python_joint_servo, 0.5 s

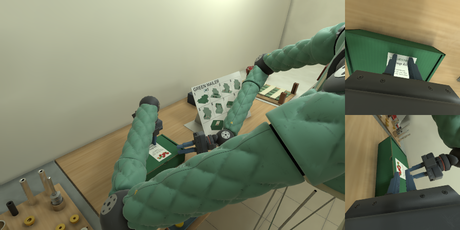R joints 56 44 -113 119 -56 -48 37, 575 -8 108, 72 67 -18, 30 -7 95, 16. L joints 46 26 -66 97 51 -94 49, 719 22 90, 1 0 -100, -20 -98 0, 30. Torso joints 874. Base. Camera 179 661 770, 47 -71 -53, -83 -56 2
right.servo_j([0.970, 0.763, -1.977, 2.070, -0.985, -0.842, 0.651])
right.gripper.move(0.016)
left.servo_j([0.799, 0.447, -1.158, 1.688, 0.883, -1.647, 0.857])
left.gripper.move(0.030)
torso.move(0.874)
base.move(0.000, 0.000, 0.000)

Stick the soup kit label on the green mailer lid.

right.servo_j([0.990, 0.998, -2.016, 2.247, -1.092, -0.801, 0.684])
right.gripper.move(0.075)
left.servo_j([0.779, 0.469, -1.162, 1.734, 0.878, -1.653, 0.878])
base.move(0.000, 0.000, 0.001)
